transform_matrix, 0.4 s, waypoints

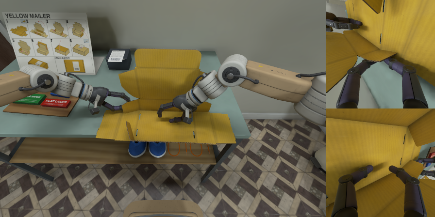R 456 -13 31, 8 57 -82, 9 81 58, 37, tips 0 -26 145, 0 28 147. L 516 158 43, 15 -77 -61, -11 60 -79, 14, tips 0 16 146, 0 -15 146. Base. Head 0 50. Camera 102 2 516, 64 0 -77, 0 -100 0
right matrix: -0.993 0.095 0.076 0.456 0.121 0.812 0.571 -0.013 -0.008 0.576 -0.818 0.031; gripper: 0.037; thumb: 0.000 -0.026 0.145; index: 0.000 0.028 0.147
left matrix: -0.982 -0.109 0.154 0.516 -0.189 0.604 -0.774 0.158 -0.009 -0.789 -0.614 0.043; gripper: 0.014; thumb: 0.000 0.016 0.146; index: 0.000 -0.015 0.146
base: 0.000 0.000 0.000
head: -0.002 0.873

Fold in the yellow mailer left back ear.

right matrix: -0.993 0.099 0.071 0.454 0.122 0.815 0.567 -0.016 -0.002 0.571 -0.821 0.021; gripper: 0.062; thumb: 0.000 -0.050 0.148; index: 0.000 0.027 0.147
left matrix: -0.999 -0.025 0.043 0.505 -0.050 0.612 -0.789 0.119 -0.007 -0.791 -0.612 0.046
